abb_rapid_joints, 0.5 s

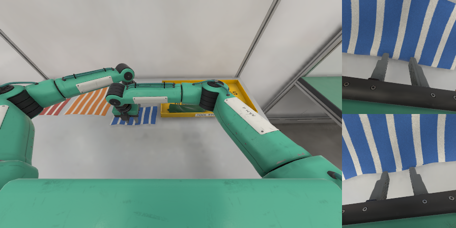R joints 79 -10 -90 81 74 -89 90, 485 215 838, 8 1 -100, 2 -100 -1, 39. L joints 82 42 -91 94 87 -87 -126, 603 220 837, -9 -1 -100, -3 100 0, 39. Torso joints 571. Base. Head 0 52. Camera 131 2 1355, 61 0 -79, 0 -100 0
T_ROB_R: MoveAbsJ [78.6,-10.3,-90.5,81.1,73.6,-89.5,90.5], vmax, fine, tool0;
T_ROB_R: g_MoveTo 39.4;
T_ROB_L: MoveAbsJ [81.7,41.8,-90.6,94.3,87.3,-87.1,-125.9], vmax, fine, tool0;
T_ROB_L: g_MoveTo 39.4;
Set_torso [570.9];
Set_base [0.0,0.0,0.0];
Set_head [0.0,51.9];

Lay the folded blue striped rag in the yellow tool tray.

T_ROB_R: MoveAbsJ [78.6,-10.3,-90.5,80.8,73.6,-89.4,90.1], vmax, fine, tool0;
T_ROB_L: MoveAbsJ [81.7,41.8,-90.6,94.3,87.3,-87.0,-125.9], vmax, fine, tool0;
Set_base [0.1,0.1,0.0];
Set_head [0.1,51.9];
